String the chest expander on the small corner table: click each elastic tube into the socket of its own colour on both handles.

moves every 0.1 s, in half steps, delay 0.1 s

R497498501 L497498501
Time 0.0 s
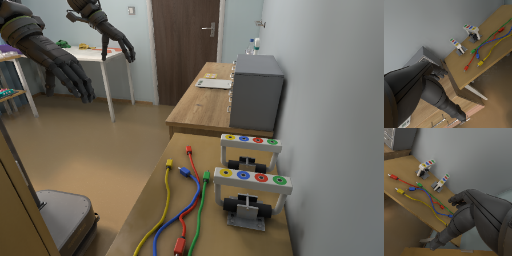C529 R435541360500600500598500480081t513490603i518589604m503590605r489590602l476588586e341521358 L435540444500600500402500520081t513510603i518411604m503411605r489410602l476412586e394477521

B502500500
B506501498
B512503496
B518504495
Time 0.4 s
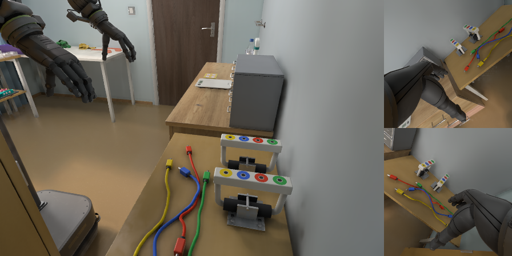C529 R436541360500600500598500479081t513490603i518589604m503590605r489590602l476588586e342521357 L436540444500600500402500520081t513510603i518411604m503411605r489410602l476412586e395477521

B524505494
B529506492
B534508490
B539509489
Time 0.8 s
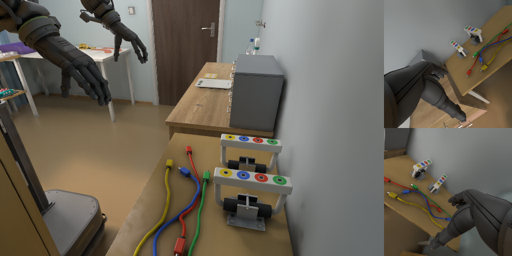C529 R446541357500600500597500477081t513490603i518589604m503590605r489590602l476588586e351521357 L448540441499600500403499522081t513510603i518411604m503411605r489410602l476412586e407477519

B543509488
B546509487
B549510487
B552511486
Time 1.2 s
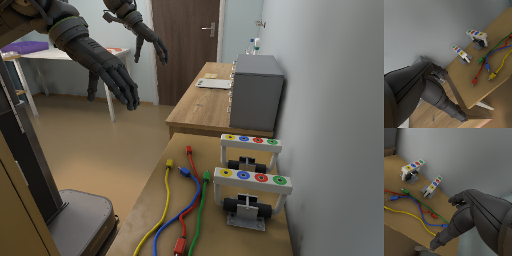C529 R463541351500600500596500474081t513490603i518589604m503590605r489590602l476588586e366521355 L468540435499600500403499526081t513510603i518411604m503411605r489410602l476412586e428477515

B553511485
B554511485
B554511485
B554511485
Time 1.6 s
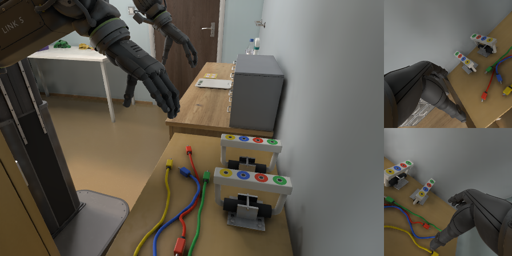C529 R483541344500600500595500469081t513490603i518589604m503590605r489590602l476588586e386521352 L491540427499600500405499530081t513510603i518411604m503411605r489410602l476412586e455477509

B552511486
B550511486
B548510486
B545509487
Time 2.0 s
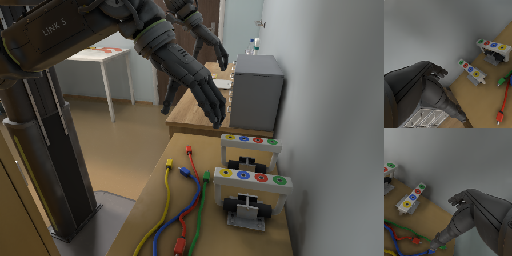C529 R501541335500600500594500465081t513490603i518589604m503590605r489590602l476588586e405521348 L514540418499600500406499535081t513510603i518411604m503411605r489410602l476412586e482477502

B542509489
B537508490
B532507491
B527506492
